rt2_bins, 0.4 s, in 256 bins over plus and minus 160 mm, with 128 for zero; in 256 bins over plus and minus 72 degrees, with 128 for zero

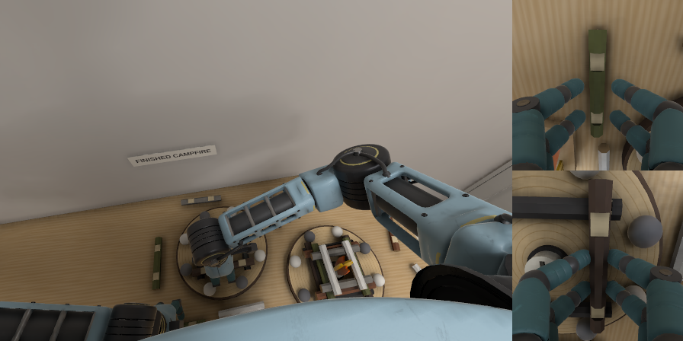R 264 47 808, 0 -2 -100, -100 -2 0, 12, tips 18 -13 131, 19 16 131, -19 15 131, -19 -14 130. L 151 180 804, 0 0 -100, 100 -4 0, 26, tips 18 21 131, 19 -21 131, -19 -21 131, -19 21 131. Base. Camera 122 -12 1463, 54 -11 -84, -19 -98 0

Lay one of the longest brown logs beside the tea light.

0 128 128 130 128 128 128 200 128 114 131 128 147 133 128 146 133 128 112 132 128 128 128 128 128 128 197 128 128 128 128 128 128 128 128 128 128 128 128 128 128 128
